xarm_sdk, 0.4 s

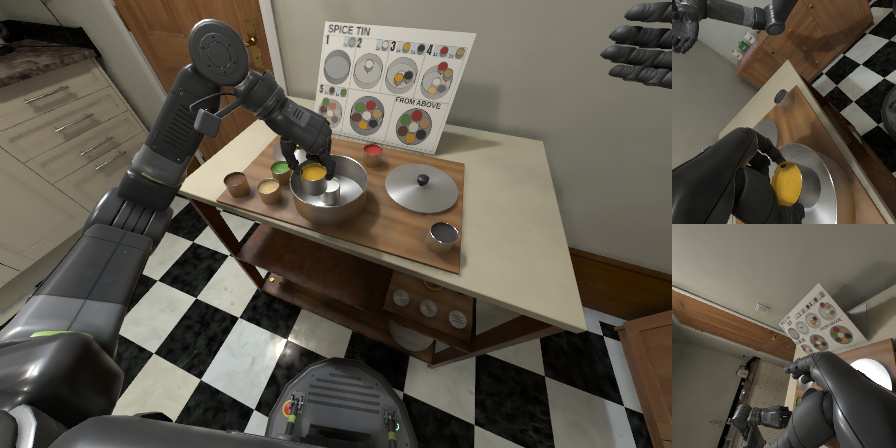R 444 -278 380, -8 99 11, 96 10 -27, 96, tips 15 -12 123, 21 106 124, 4 106 125, -13 107 122, -28 104 102. L 486 102 135, 18 -2 -98, 15 99 0, 31, tips 15 -14 124, 15 -77 125, 6 -45 63, -10 -42 56, -22 -42 51. Camera 140 9 429, 60 9 -79, 12 -99 -2
right.set_servo_cartesian([443.5, -278.3, 380.2, -67.3, -72.7, -17.4])
right.set_gripper_position(850)
right.move_thumb(14.9, -12.0, 123.1)
right.move_index(21.1, 105.6, 124.2)
right.move_middle(3.9, 106.3, 125.3)
right.move_ring(-12.5, 106.7, 121.6)
right.move_little(-28.1, 104.4, 102.2)
left.set_servo_cartesian([485.9, 102.4, 135.3, 179.8, 10.3, 171.2])
left.set_gripper_position(277)
left.move_thumb(15.1, -14.5, 124.2)
left.move_index(14.9, -76.8, 125.4)
left.move_middle(6.2, -44.6, 62.8)
left.move_ring(-10.0, -42.1, 56.0)
left.move_little(-22.0, -41.9, 50.7)

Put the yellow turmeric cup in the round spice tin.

right.set_servo_cartesian([443.6, -277.8, 380.3, -67.5, -72.8, -17.2])
left.set_servo_cartesian([479.5, 94.0, 135.0, 180.2, 9.9, 169.7])
left.set_gripper_position(142)
left.move_thumb(15.2, -27.2, 122.3)
left.move_index(16.0, -65.5, 124.0)
left.move_middle(6.2, -44.6, 62.7)
left.move_ring(-10.5, -41.5, 56.7)
left.move_little(-21.6, -41.9, 50.6)
